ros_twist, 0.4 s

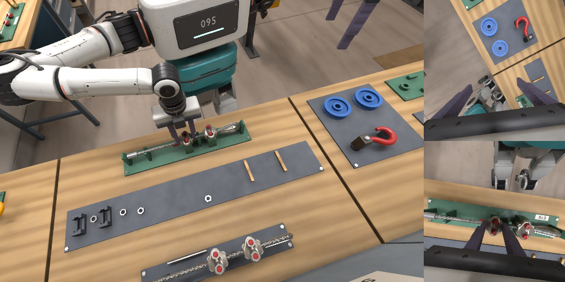R 331 -187 75, 0 0 -100, 14 99 0, 46. L 327 327 300, 0 0 -100, 88 -47 0, 128. Base. Camera 683 -216 646, -46 16 -87, 42 91 -5

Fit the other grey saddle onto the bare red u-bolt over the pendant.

right_twist: {linear: {x: -0.002, y: 0.000, z: -0.001}, angular: {x: 0.00, y: 0.00, z: 0.00}}
right_gripper: {position: 0.061}
left_twist: {linear: {x: 0.000, y: 0.000, z: 0.000}, angular: {x: 0.00, y: 0.00, z: 0.00}}
left_gripper: {position: 0.128}
cmd_vel: {linear: {x: 0.000, y: 0.000}, angular: {z: 0.000}}
